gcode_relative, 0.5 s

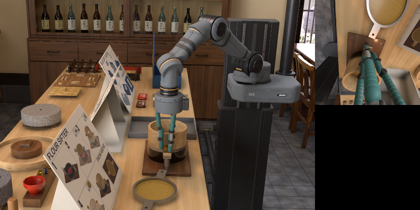R 510 -382 106, 0 0 -100, 83 -56 0, 27. Base. Camera 1996 -397 772, -95 -2 -32, -2 100 2

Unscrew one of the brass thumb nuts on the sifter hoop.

G91 G1 X-0.3 Y0.2 Z0.2 A0.0 B0.0 C51.1 S19.8
